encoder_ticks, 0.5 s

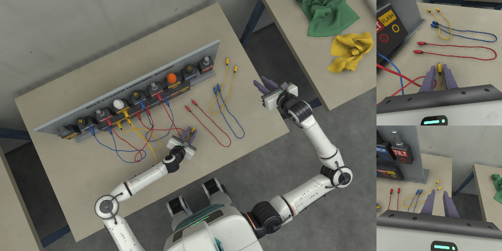R joints 120 90 -100 103 -96 67 15, 527 -504 239, 70 -1 -71, -1 -100 0, 26. L joints 88 10 -107 97 -130 37 51, 489 -160 17, 38 -60 -71, -84 -54 0, 26. Torso joints 307. Base. Camera 389 -86 1284, 10 -6 -99, -46 -89 0
3418,3074,914,3225,953,2808,2216,26,3044,2167,826,3147,570,2470,2633,26,307,0,0,2048

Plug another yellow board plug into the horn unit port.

3418,3074,914,3224,953,2809,2216,26,3043,2167,826,3148,569,2470,2634,0,307,0,0,2048
